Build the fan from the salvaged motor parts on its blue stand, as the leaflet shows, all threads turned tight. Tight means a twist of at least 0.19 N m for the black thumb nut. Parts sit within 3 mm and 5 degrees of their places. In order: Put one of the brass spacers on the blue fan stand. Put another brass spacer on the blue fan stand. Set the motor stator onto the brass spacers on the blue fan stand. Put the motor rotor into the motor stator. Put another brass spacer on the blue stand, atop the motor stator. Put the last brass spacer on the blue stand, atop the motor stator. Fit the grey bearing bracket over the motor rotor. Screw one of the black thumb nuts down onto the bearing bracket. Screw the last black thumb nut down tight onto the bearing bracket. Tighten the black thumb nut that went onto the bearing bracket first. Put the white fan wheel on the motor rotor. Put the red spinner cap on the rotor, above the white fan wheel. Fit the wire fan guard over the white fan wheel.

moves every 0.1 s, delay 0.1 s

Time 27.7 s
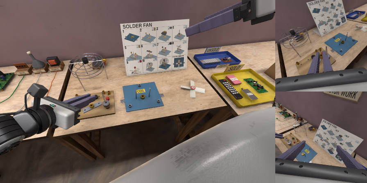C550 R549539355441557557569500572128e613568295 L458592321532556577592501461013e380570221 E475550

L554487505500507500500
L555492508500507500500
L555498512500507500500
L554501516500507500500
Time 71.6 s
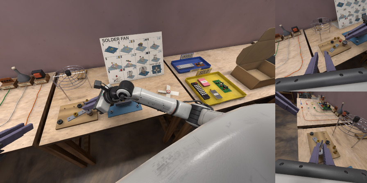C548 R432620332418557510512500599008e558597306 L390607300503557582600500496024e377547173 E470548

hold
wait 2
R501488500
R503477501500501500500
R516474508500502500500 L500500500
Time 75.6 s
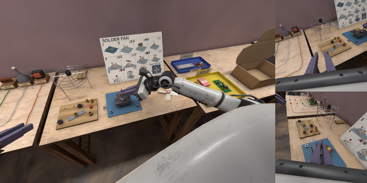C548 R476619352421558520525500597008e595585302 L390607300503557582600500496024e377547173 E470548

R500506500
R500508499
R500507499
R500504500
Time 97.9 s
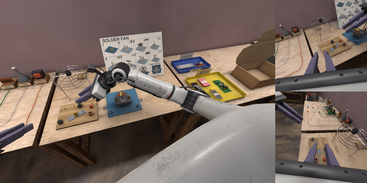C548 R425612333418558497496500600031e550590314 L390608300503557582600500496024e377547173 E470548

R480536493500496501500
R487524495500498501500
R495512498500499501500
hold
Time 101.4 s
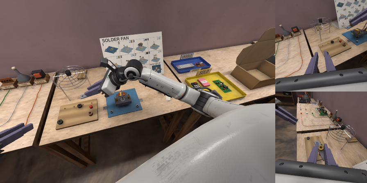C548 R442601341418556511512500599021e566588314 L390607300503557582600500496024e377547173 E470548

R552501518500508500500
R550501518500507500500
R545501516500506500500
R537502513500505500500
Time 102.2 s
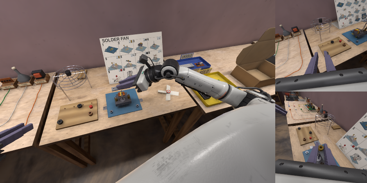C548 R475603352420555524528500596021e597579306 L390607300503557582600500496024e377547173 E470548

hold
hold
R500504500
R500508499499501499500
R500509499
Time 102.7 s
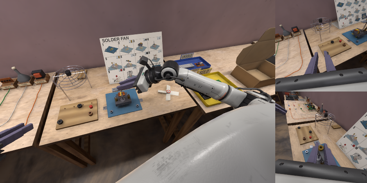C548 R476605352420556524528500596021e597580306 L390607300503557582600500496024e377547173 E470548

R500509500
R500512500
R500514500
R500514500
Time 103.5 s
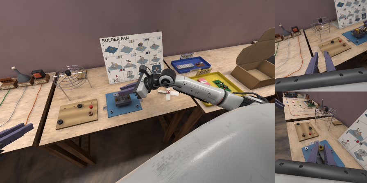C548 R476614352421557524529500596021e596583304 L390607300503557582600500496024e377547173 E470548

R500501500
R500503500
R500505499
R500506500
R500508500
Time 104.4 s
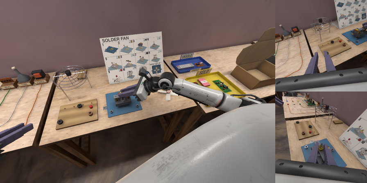C548 R475618352421557524529500596021e596584303 L390607300503557582600500496024e377547173 E470548

R500503500
R500507500
R500508500
R500507500
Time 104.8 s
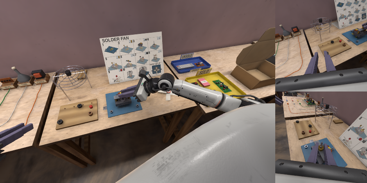C548 R475620352421556524529500596021e596585302 L390607300503557582600500496024e377547173 E470548

hold
hold
R501503500
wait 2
R502502499
hold
R502501499
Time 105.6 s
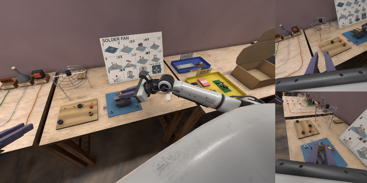C548 R475621352421556524529500596020e596585302 L390608300503557582600500496024e377547173 E470548

hold
hold
R500502499
hold
R500503499
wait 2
R501502500
R502502500
hold
R501501501
R500501501
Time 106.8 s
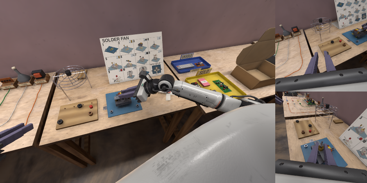C548 R476621352421556524529500596020e596585302 L390607300503557582600500496024e377547174 E470548

R499501501
R499501500
R499501499
R499501498
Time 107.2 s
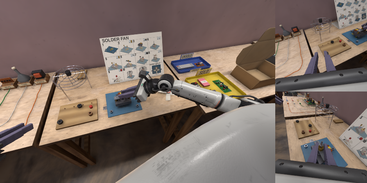C548 R475621352421556524529500596020e596585302 L390607300503557582600500496024e377547173 E470548

R500501498500500500500
R501501498
hold
R502501499
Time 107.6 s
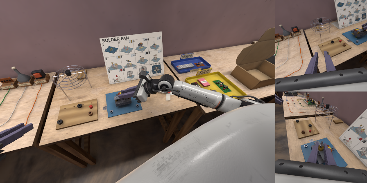C548 R476621352421556524529499596020e596585302 L390607300503557582600500496024e377547173 E470548

R502501500
R501501500
R500502500
hold
R500503499
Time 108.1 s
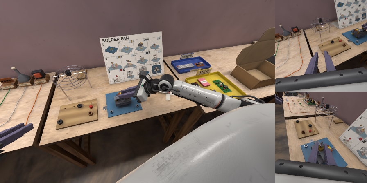C548 R475621352421556524529500596020e596585302 L390607300503557582600500496024e377547174 E470548

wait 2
R502502500
hold
R502501501
R501501502
R500501502
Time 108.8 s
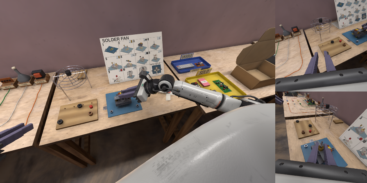C548 R476621352421556524529500596020e596585302 L390607300503557582600500496024e377547174 E470548

R499501501
R498501500
R498501499
R499501498
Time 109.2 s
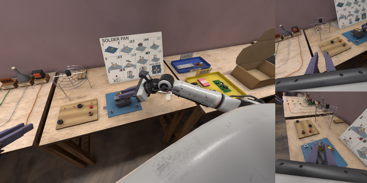C548 R475621352421556523528500596020e595585302 L390607300503557582600500496024e377547174 E470548

R500501497
R502501497
R503501498
R503501499
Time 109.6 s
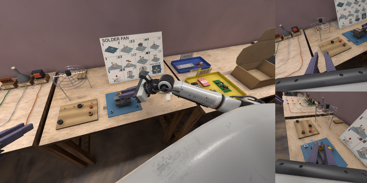C548 R475621352421556524529499596020e596585302 L390607300503557582600500496024e377547173 E470548

R503501500
R501501500
R500502500
hold
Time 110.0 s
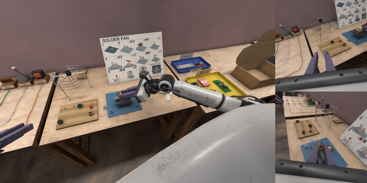C548 R476621352421556524528500596021e596585302 L390607300503557582600500496024e377547173 E470548

R500503500
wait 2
R500495500
R500487500
R500478500
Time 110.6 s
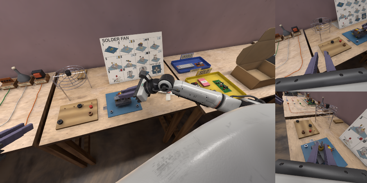C548 R476619352421556523529500596021e596585302 L390608300503557582600500496024e377547173 E470548

R500476500
R500477500
R499478500
R500480500
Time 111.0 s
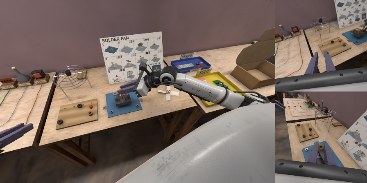C548 R475609352421556524529500596021e596581305 L390607300503557582600500496024e377547173 E470548

R500482500
R500489501
R500496500
hold
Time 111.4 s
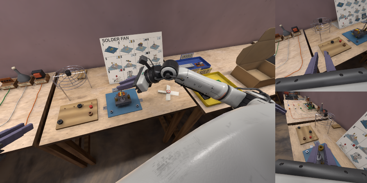C548 R476604352421557524529500596021e596580306 L390607300503557582600500496024e377547173 E470548

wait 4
R499501500
hold
R500500500
hold
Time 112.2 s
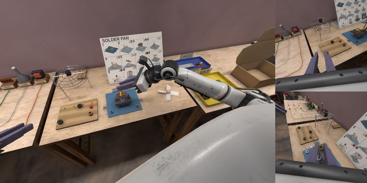C548 R475604352421556524529500596021e596580306 L390607300503557582600500496024e377547173 E470548

hold
R500504500500500503500
R501508500501499505500
R502509500
R501509500500500501500
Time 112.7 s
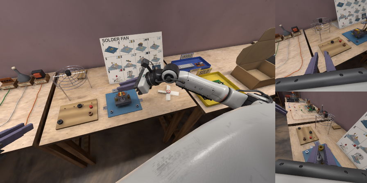C548 R476606352418553523528501596021e598581304 L390607300503557582600500496024e377547173 E470548

R500514500
R500521500
R500525500
R500525500
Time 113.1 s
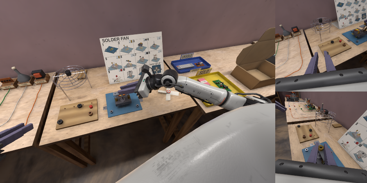C548 R476613352418552523528501596021e598582302 L390607300503557582600500496024e377547173 E470548

R502528499499500498504
R503532498
R501516499
hold
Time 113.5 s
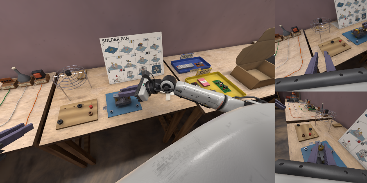C548 R475617353416549524528500596020e597585301 L390607300503557582600500496024e377547174 E470548

R502516499498501496504
hold
hold
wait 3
R502508499498498497500
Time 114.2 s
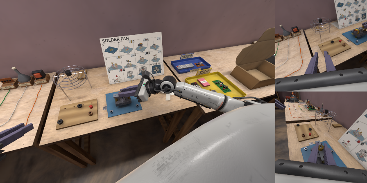C548 R475617353416549525528500596020e597585301 L390607300503557582600500496024e377547174 E470548

R502500499498496497500
R502491498499495498500
R501481499500495499500
R500476500501495501500
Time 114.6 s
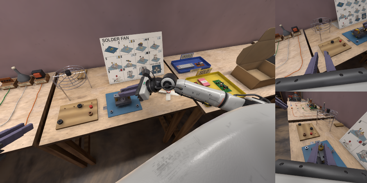C548 R476616352417551520524501597020e598582302 L390607300503557582600500496024e377547173 E470548

R500477500501494501500
R500479500500495501500
R500482500500496501500
R499489500
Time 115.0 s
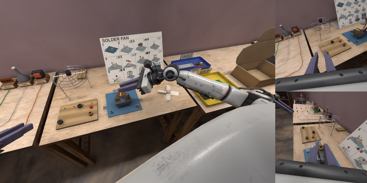C548 R476605352415550513516501599020e599578306 L390607300503557582600500496024e377547173 E470548

R500497500500499501500
hold
R500500500
hold
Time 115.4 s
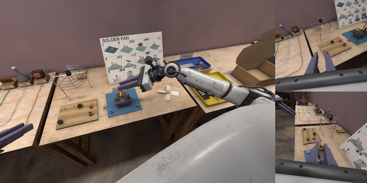C548 R476604352414549512514500599020e599578306 L390607300503557582600500496024e377547173 E470548

R499505500500500499500
R499509500
R500510500
R501511500
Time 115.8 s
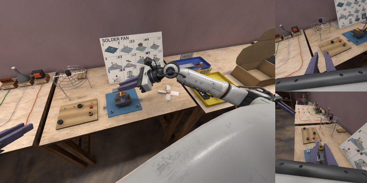C548 R476606352414550512514500599020e598579306 L390607300503557582600500496024e377547173 E470548

R501515500
R500521500
R500524500
R500525500499500499500
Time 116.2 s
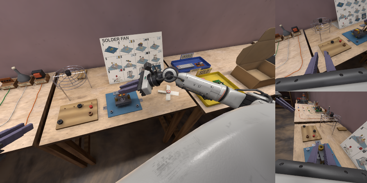C548 R476614352414550512514500599020e597582304 L390607300503557582600500496024e377547173 E470548

R500520500
R500514500500500500500
hold
R500502500
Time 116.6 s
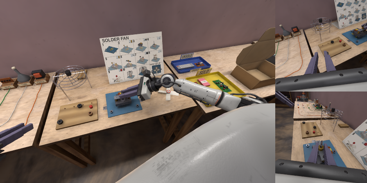C548 R476621352414550511514501599020e596584303 L390607300503557582600500496024e377547173 E470548

hold
hold
R500501500500500500512
hold
hold
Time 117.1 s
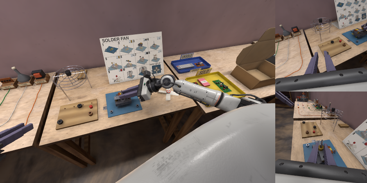C548 R476621352414550512514501599025e596584303 L390607300503557582600500496024e377547174 E470548

hold
R500500500
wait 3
R505493499
R509485499
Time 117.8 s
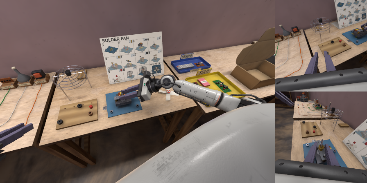C548 R476622352414550511514501599032e596584302 L390607300503557582600500496024e377547173 E470548

R510479502500500499500
R508476507500502498500
R505471515500504498500
R503470523500505497500
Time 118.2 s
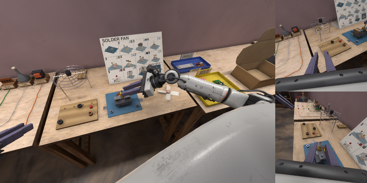C548 R480612354416552513516501599032e600577305 L390607300503557582600500496024e377547173 E470548

R503484533500505496500
R502500538499505497500
R502510531499504498500
R502512520500503498500
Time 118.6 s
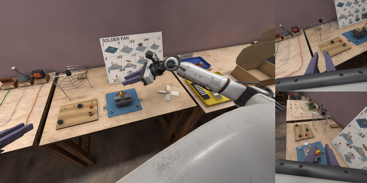C548 R481606366419556518522500597032e596576309 L390607300503557582600500496024e377547173 E470548

R501508510
hold
hold
hold
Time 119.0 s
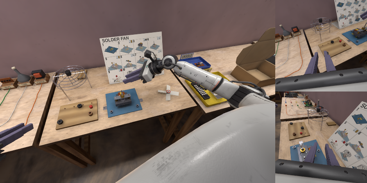C548 R481610372420557520525500597032e593578311 L390607300503557582600500496024e377547173 E470548

B501500496
B502500485
B504500470
R501500501 L501500501 B506500455
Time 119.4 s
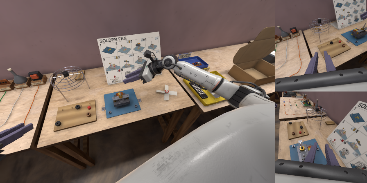C548 R481610372421557521525500597032e593578311 L390607300503557582600500496024e377547174 E470548

R502500501 B508500443
B509499435
L500500501 B509499431
L501500501 B509499432
